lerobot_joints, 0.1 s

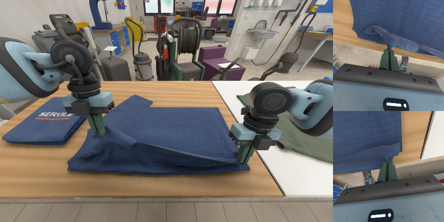R joints 129 57 -96 120 109 -95 64, 385 -252 74, -29 1 -96, -1 -100 -1, 4. L joints 133 45 -89 106 -65 104 -116, 439 213 151, -27 0 -96, 0 -100 0, 4. Torso joints 347. Base. Head 0 42. Camera 218 0 434, 74 0 -67, 0 -100 0
{"right_j1.pos": 128.5, "right_j2.pos": 56.9, "right_j3.pos": -95.9, "right_j4.pos": 120.3, "right_j5.pos": 108.8, "right_j6.pos": -95.2, "right_j7.pos": 64.0, "right_grip.pos": 4, "left_j1.pos": 132.7, "left_j2.pos": 45.4, "left_j3.pos": -88.7, "left_j4.pos": 106.4, "left_j5.pos": -65.5, "left_j6.pos": 103.7, "left_j7.pos": -116.0, "left_grip.pos": 3, "t1.pos": 347.0, "forward.pos": 0.0, "left.pos": 0.0, "turn_left.pos": 0.0, "pan.pos": -0.1, "tilt.pos": 42.0}

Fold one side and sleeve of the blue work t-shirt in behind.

{"right_j1.pos": 127.2, "right_j2.pos": 54.8, "right_j3.pos": -96.3, "right_j4.pos": 115.6, "right_j5.pos": 111.4, "right_j6.pos": -97.1, "right_j7.pos": 61.7, "right_grip.pos": 2, "left_j1.pos": 130.4, "left_j2.pos": 42.7, "left_j3.pos": -89.7, "left_j4.pos": 100.1, "left_j5.pos": -65.1, "left_j6.pos": 105.2, "left_j7.pos": -119.5, "left_grip.pos": 3, "t1.pos": 347.0, "forward.pos": 0.0, "left.pos": 0.0, "turn_left.pos": 0.0, "pan.pos": -0.1, "tilt.pos": 42.0}
